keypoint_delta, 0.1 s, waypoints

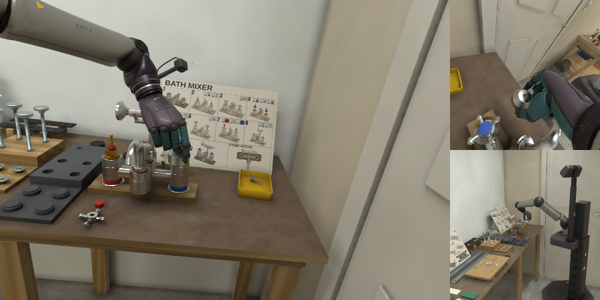R -76 243 570, 23 97 12, 57 -4 -82, 28, tips 15 16 124, 16 74 125, 6 45 63, -10 43 56, -22 42 51. Base. Camera 407, 4 36 93, 99 -12 0

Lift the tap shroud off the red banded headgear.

R588609482507500489491501514t501516498i501484497m500500500r500500500l500500500 B500499500
